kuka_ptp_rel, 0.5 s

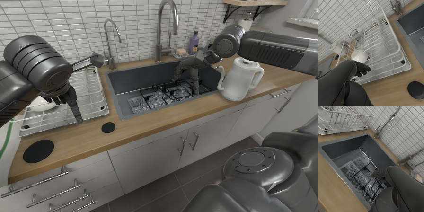R joints 44 113 -36 118 98 -52 17, 371 -465 320, 0 0 -100, 100 0 0, 96, tips 15 -12 123, 21 106 124, 4 106 125, -13 107 122, -28 104 102. L joints 88 2 -66 92 46 -107 73, 497 -75 325, 1 0 -100, -100 0 -1, 96, tips 15 12 123, 21 -106 124, 4 -106 125, -13 -107 122, -28 -104 102. Torso joints 265. Base. Head -41 40. Camera 87 -59 641, 54 -50 -68, -66 -75 4

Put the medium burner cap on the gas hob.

R: PTP_REL {A1 -1.06, A2 -1.65, A3 -0.36, A4 -0.42, A5 -1.94, A6 0.05, A7 0.82}
L: PTP_REL {A1 -5.94, A2 -2.16, A3 4.85, A4 -0.94, A5 -6.65, A6 -2.59, A7 -4.77}
SET_torso({t1 15.9})
